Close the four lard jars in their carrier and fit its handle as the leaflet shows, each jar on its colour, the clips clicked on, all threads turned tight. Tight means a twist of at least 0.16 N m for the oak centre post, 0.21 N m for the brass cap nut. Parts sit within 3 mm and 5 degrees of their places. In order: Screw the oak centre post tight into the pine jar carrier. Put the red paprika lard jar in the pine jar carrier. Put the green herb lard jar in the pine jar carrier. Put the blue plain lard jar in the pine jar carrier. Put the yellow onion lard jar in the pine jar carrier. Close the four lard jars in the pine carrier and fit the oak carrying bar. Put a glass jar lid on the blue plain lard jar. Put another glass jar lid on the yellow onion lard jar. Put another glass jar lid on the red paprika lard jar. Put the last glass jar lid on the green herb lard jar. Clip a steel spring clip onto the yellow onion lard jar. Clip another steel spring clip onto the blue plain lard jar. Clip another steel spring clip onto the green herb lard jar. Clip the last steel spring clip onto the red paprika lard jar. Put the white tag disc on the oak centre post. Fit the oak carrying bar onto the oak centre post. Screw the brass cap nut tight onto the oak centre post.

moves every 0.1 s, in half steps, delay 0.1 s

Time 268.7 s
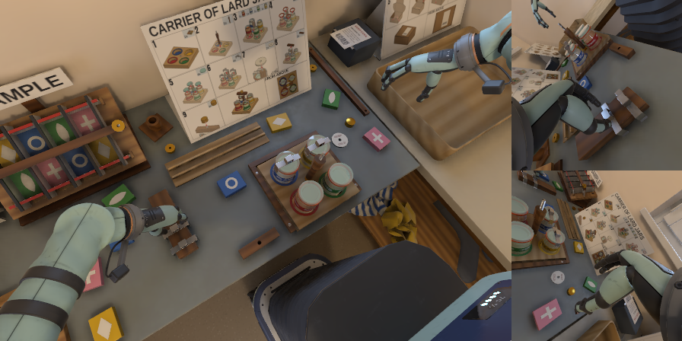C566 R588611351500600500409500541068t513499604i518579606m503580605e664603311 L460651282500600500417500445017t513481604i513440606m505463562e444576206

L502518499
L502512499
hold
hold
Lt500497500i500504499
Lt500495500i500506499
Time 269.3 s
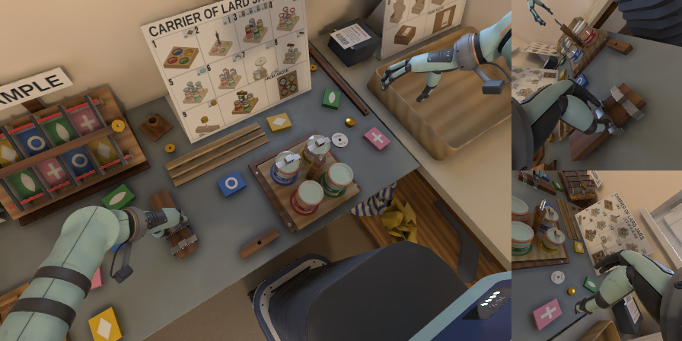C566 R588611351500600500409500541068t513499604i518579606m503580605e664603311 L460654282500600500417500445017t513481604i513440606m505463562e444578207

Li500505500
Lt500496500i500504500
Lt500495499i500504499
Lt501482494i502518494m500500498
Lt500499500i500502500m500500501
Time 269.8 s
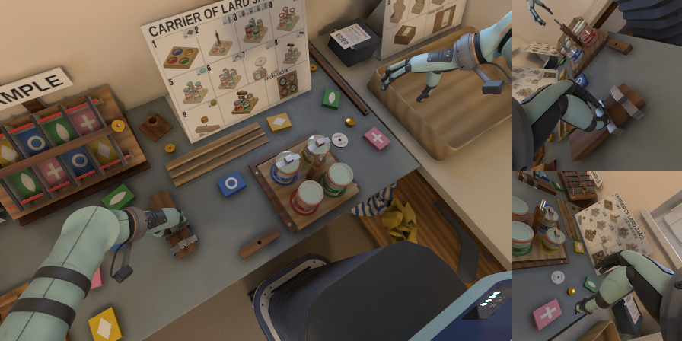C566 R588611351500600500409500541068t513499604i518579606m503580605e664603311 L460654282500600500417500445007t513475604i513447605m505463562e444578207

Lt501488496i502513496m500500499
Lt503476490i505524489m500500497
Lt503475489i505524488m500500497
L501494497t502479492i504521491m500500497
L502476499t502483494i503517493m500500497
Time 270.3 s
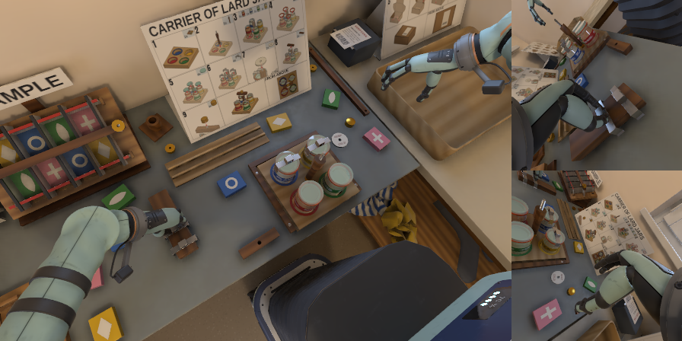C566 R588611351500600500409500541068t513499604i518579606m503580605e664603311 L460654282500600500417500445004t513473603i513449604m505463559e444578207

L504454500t501486496i502513496e494472499
L519434505t501490497i502509497m500500497e493458497
L540422511t500493498i501507498
L565436519t500496499i501505499m500500498
L588456526t500497499i500504499m500499499
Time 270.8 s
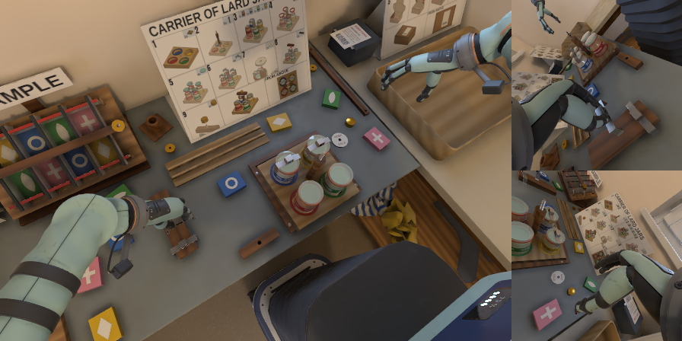C566 R588611351500600500409500541068t513499604i518579606m503580605e664603311 L466639284500600500417500445006t513474604i513448605m505463555e443570206

L599464531t500498499i500503499m500500501
L600464530502502499500t500499500i500502499m500500502
L599464528t500497500m500500503e507482557
L599462528t501493499i501506499m500500502e511482564
L599462528t502488497i502511497m501500500
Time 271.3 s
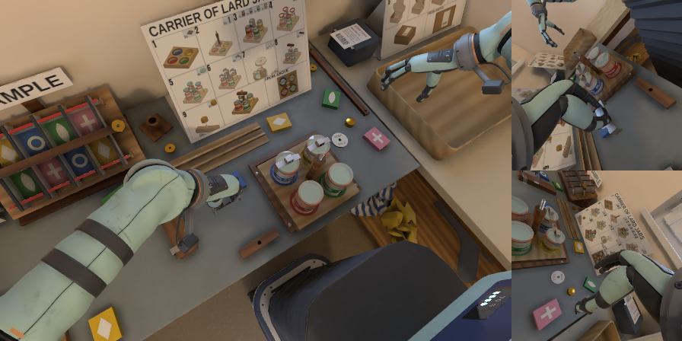C566 R588611352500600500409500541068t513499604i518579606m503580605e664603311 L493630293499600500416500445007t513475604i513447605m505463556e443565217

L599464528i502512496m500500498
L599466528t501492498i501508498
L599464528500502500500t500495498i500506498m500500498
L598464529t500497499i500504499
L598464529t500498499i501503499m500500501
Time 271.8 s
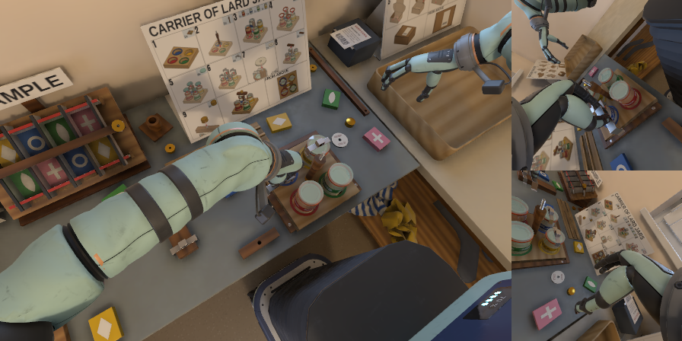C566 R588611352500600500409500541068t513499604i518579606m503580605e664603311 L521621301499600500416499446006t513474604i513448605m506463554e450562237

L598464529t500498500i500501500m500500502
L598466527502502499500t500498500m500500503
L598482527t500497499i500502499
L594504527t500498499m500500502
L571538520
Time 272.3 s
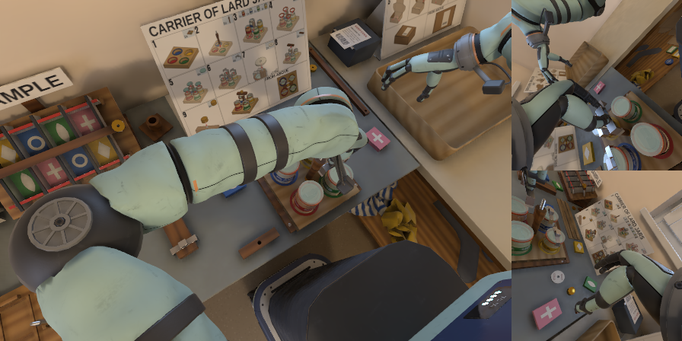C566 R588611352500600500409500541068t513499604i518579606m503580605e664603311 L548614310499600500415499447007t513475604i513447605m506463557e466557259

L545564512t500496499i501504499m500500502e537544529
L519560505t500491498i501509498m500500501
L502544499t501484495i502516495m500500499
L498522497t502479493i503520492m500500497
Lt502484495i503516494
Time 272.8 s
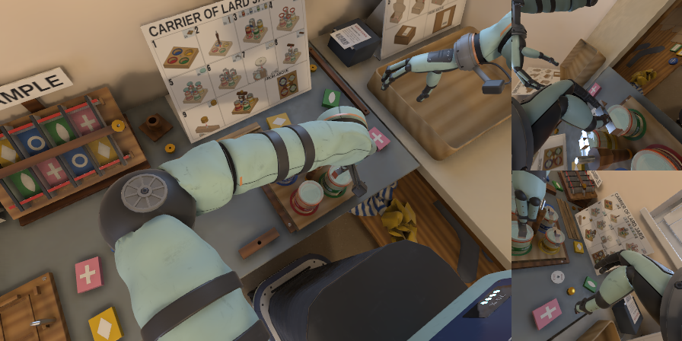C566 R588611352500600500409500541068t513499604i518579606m503580605e664603312 L557628313499600500415499447005t513474604i513449605m506463558e475566267

Lt501488497i502511497m500500497
Lt501492498i501508498
Lt501494498i501506498m500500498
Lt501496499i501505498m500499499
L497498495t501497499i501504499m500500501
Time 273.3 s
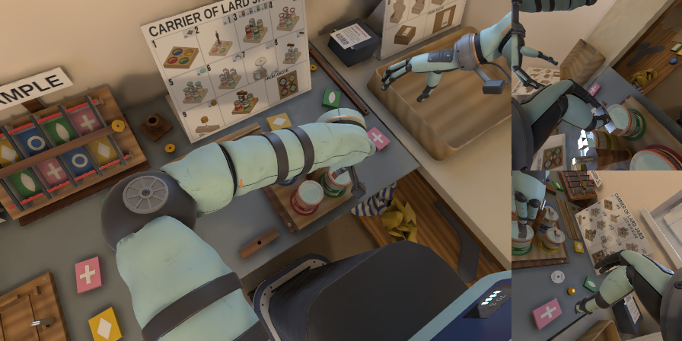C566 R588611352500600500409500541068t513499604i518579606m503580605e664603311 L557628313499600500415499447006t513474604i513448605m506463554e475567267

L497498495i500503499m500500502
Lt500498500i500502500m499500503
Lm499500503
Lm500500503
Lt500498499i500502499m500500503
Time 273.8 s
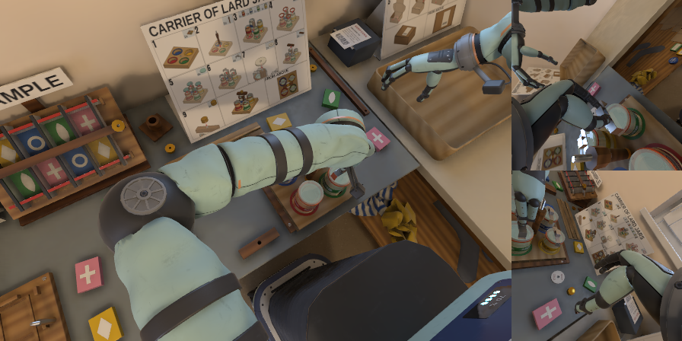C566 R588611352500600500409500541068t513499604i518579606m503580605e664603311 L557629313499600500416500446007t513475605i513447606m505463557e475567266

L498498497502502499500
L498500497502502496500t500499500m500500502
L500504496504502495500
L501504497505504497500t500495499i501505499
L501510497503504498500t500494498m500500498
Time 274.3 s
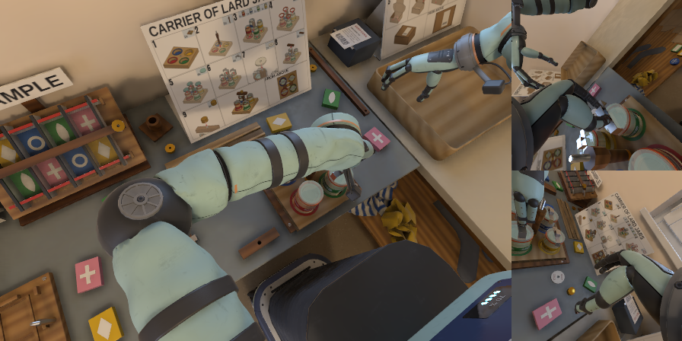C566 R588611352500600500409500541068t513499604i518579606m503580605e664603311 L557630313502600503415503448008t513476605i513447605m505463560e474569265

L501518497t500495499i501504499
L500520496t500497499i500503499
L498518497t500498500
L499512498i500502500m500500501
Lt500498500
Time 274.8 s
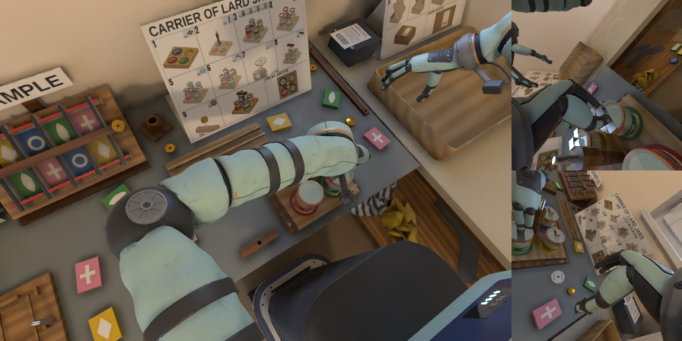C566 R588611352500600500409500541068t513499604i518579606m503580605e664603311 L557635313502600503414504449007t513475605i513448605m505463558e474573265

hold
Lm500500501
Lt500499499i500502499
L498498497m500500501
L498502497m500500501
L500504496t500499500
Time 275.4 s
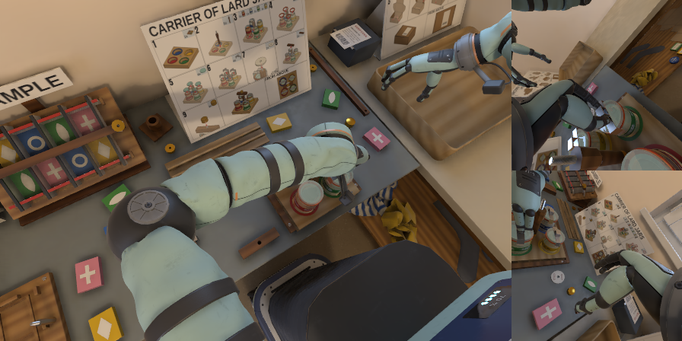C566 R588611352500600500409500541068t513499604i518579606m503580605e664603311 L557635313502600503414504449007t513475604i513447605m506463560e474574265

L501506497t501495499i501505499
L499506498t501491498i502510497m500500498
L498510497t501489498i502511497m500500497
L499512498t501490498i501510497
L499516498t501491498m500500497
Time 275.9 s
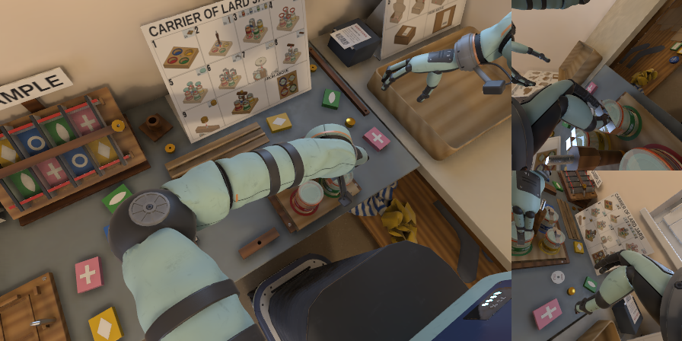C566 R588611351500600500409500541068t513499604i518579606m503580605e664603311 L557636313502600503414504449006t513474604i513447605m506463559e475574265

L499516498t501494498i501507498
L499516498t501495499i501505499m500500497
Lt501497499i501504499m500500499
Lm500500501
Lt501496500i501505499
L499510498t500498500i500503500m500500501
L498500497t500499500i499500500m500500499
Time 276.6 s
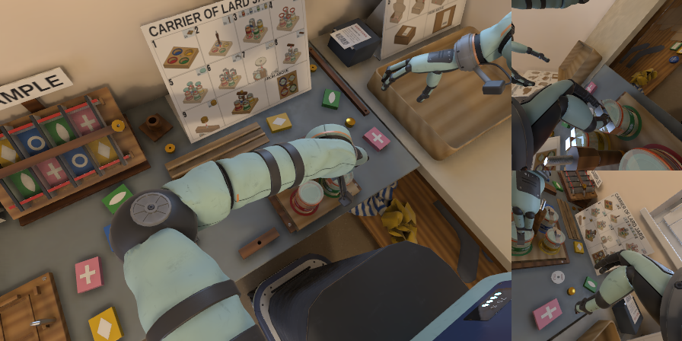C566 R588611351500600500409500541068t513499604i518579606m503580605e664603311 L557636313502600503414503449007t513474604i513447605m506463556e475574265

L499494498t500501500i500499500
Lt500502500i500499500
L500496496t500503500i501498500
Lt500503500i500497500
L500496496t500503500i500496500
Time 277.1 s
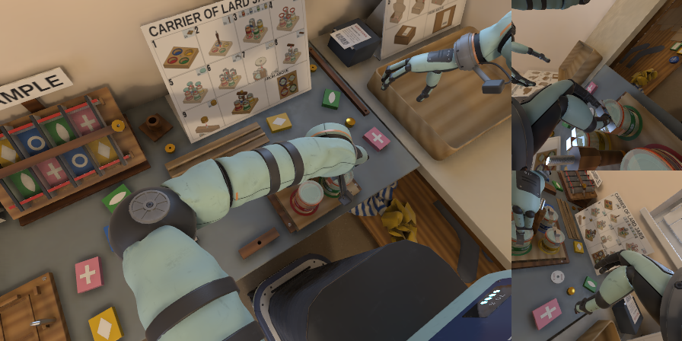C566 R588611352500600500409500541068t513499604i518579606m503580605e664603311 L557636313502600503414503449009t512476604i513445606m506463555e474574265

Lt500503500m500500503
Li500498500m500500505
Lm500500505
L501496497t501502501m499500504
hold
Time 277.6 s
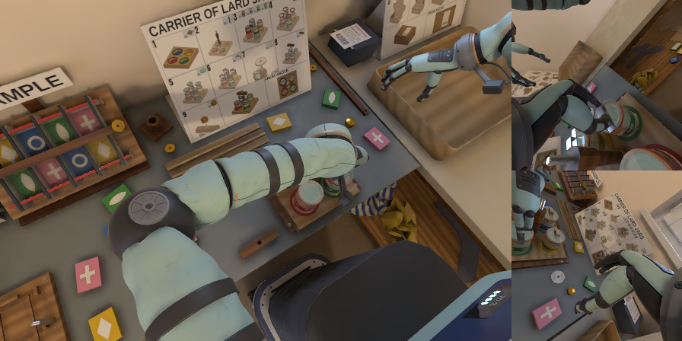C566 R588611352500600500409500541068t513499604i518579606m503580605e664603311 L557636313502600503414504449015t512480604i513441606m506463560e474574265

L501498497
Lm500500501
L499494498t500501500i500499500
L498478497
L494462494
L469460484
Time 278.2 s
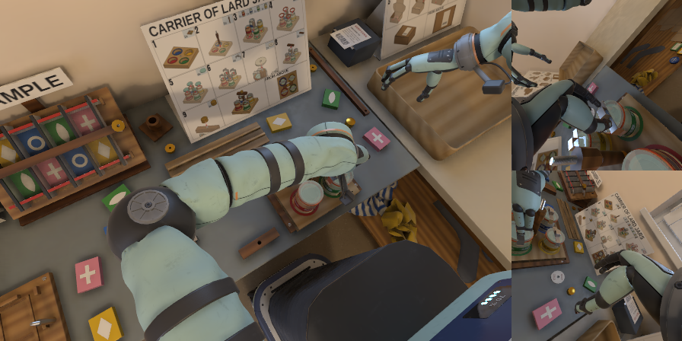C566 R588611352500600500409500541068t513499604i518579606m503580605e664603311 L557634313502600503414504449017t513482605i513440606m505464562e474573265

L440468471500498500500
L418486461
L407504456
L405514455498498501500
L406516457
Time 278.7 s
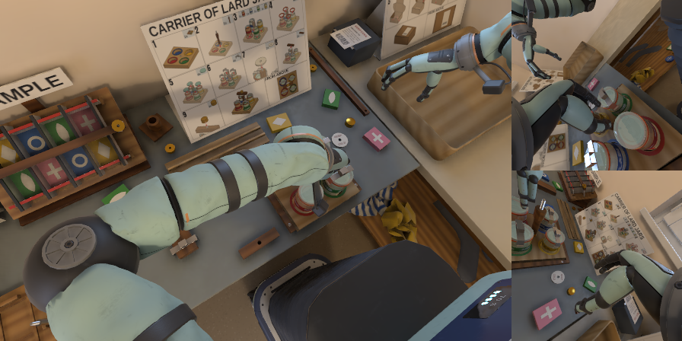C566 R588611352500600500409500541068t513499604i518579606m503580605e664603311 L540629305502600504415504448018t513482605i513440606m505464562e460567253

L406514457497500502500
L406514457
L403516456498498501500
L403516456498498501500
L403514456498498501500
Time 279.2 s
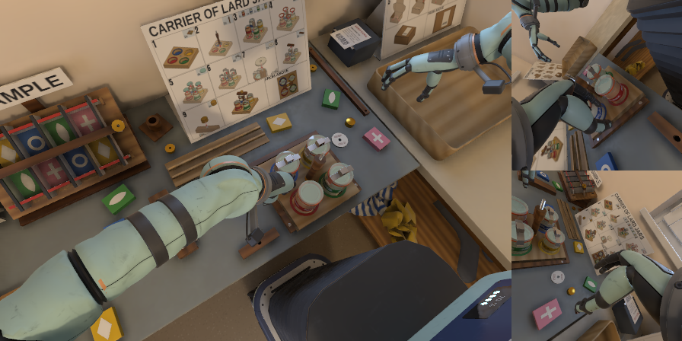C566 R588611352500600500409500541068t513499604i518579606m503580605e664603311 L514633294502600503415503447018t513482605i513440606m505464562e447566230

L404514458497498502500
L406516457
L406516457498498501500
L406514457
L408516458e499494452
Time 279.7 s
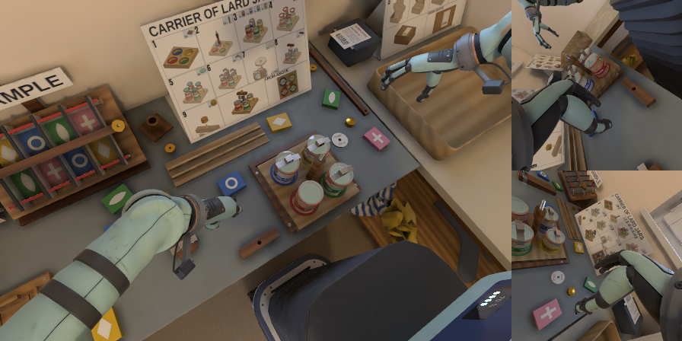C566 R588611352500600500409500541068t513499604i518579606m503580605e664603311 L487638282501600501416502446018t513482605i513440606m505464562e443566209

L416522462497498502500
L426528468
L455532481
L483530492
L496516498
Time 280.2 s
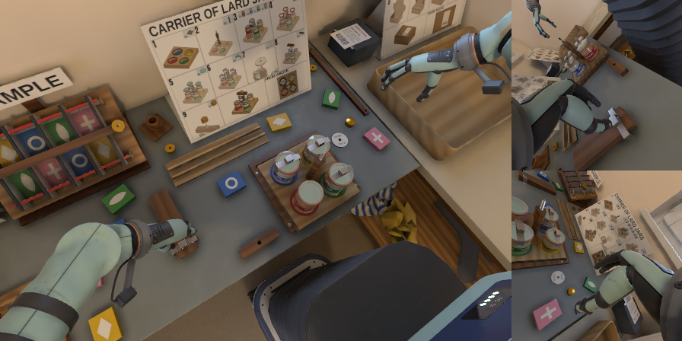C566 R588611351500600500409500541068t513499604i518579606m503580605e664603312 L466645273501600500417501445018t513482605i513440606m505464562e443567199

L502504499501500502500
hold
hold
hold
hold
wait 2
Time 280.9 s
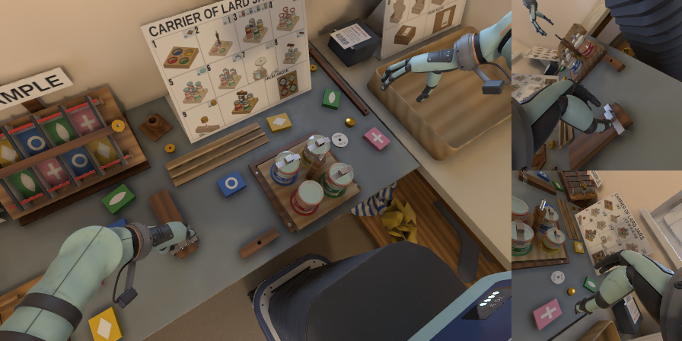C566 R588611351500600500409500541068t513499604i518579606m503580605e664603312 L465648273500600500417500445018t513482605i513440606m505464562e443568199

L503498498
hold
L502496499
hold
L502500499
L499508498
L499514498
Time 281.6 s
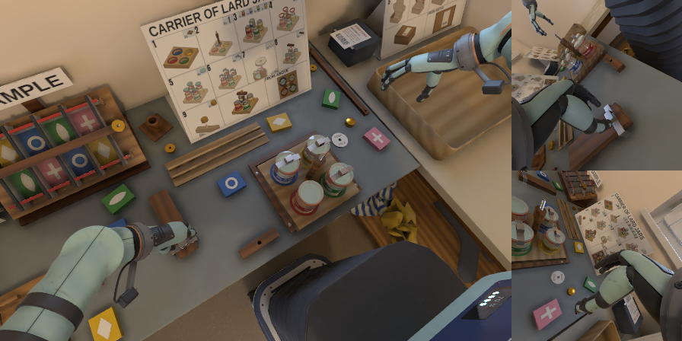C566 R588611351500600500409500541068t513499604i518579606m503580605e664603312 L466648273500600500417500445018t513482605i513440606m505464562e443569199

L499514498
L499516498
L502520499498500501500
L502514499
L501504497
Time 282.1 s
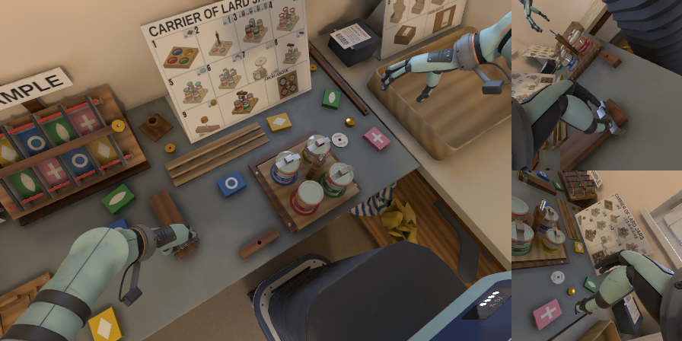C566 R588611351500600500409500541068t513499604i518579606m503580605e664603312 L466654273500600499417500445018t513482605i513440606m505464562e443572201

hold
hold
hold
Lt500494500i500506500
hold
Lt500494500i500506500
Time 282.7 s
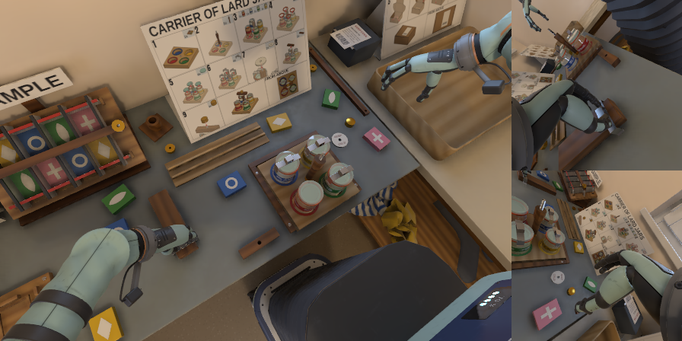C566 R588611351500600500409500541068t513499604i518579606m503580605e664603312 L465654273500600499417500445014t513480605i513442606m505464562e443572201

Lt500488497i501511497m500500499
Lt500498500i500501500m500500501
Li499499500
L502488499t500501500m500500501
L502470499
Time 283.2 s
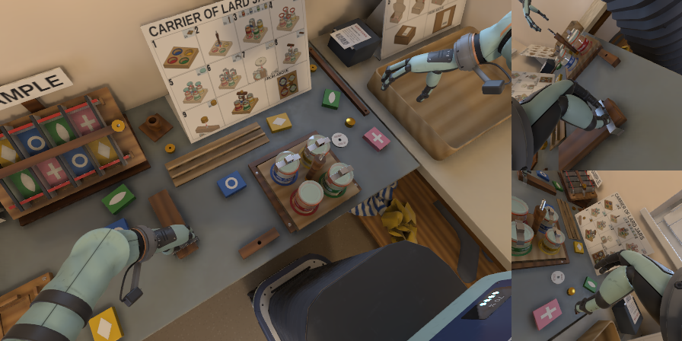C566 R588611351500600500409500541068t513499604i518579606m503580605e664603312 L465654273500600499417500445008t513475605i513446606m505464563e443572201

L506448501
L519430505
L542432514e498462508
L570452525e498474527
L587466531
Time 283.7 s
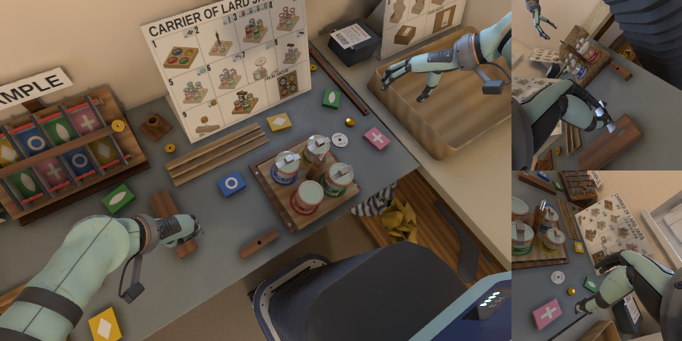C566 R588611351500600500409500541068t513499604i518579606m503580605e664603311 L472639276499600500417499445008t513476604i513446605m505464563e442564200

L593472532502502499500
L591472533502502499500
L593472532
L594472531
L592474531
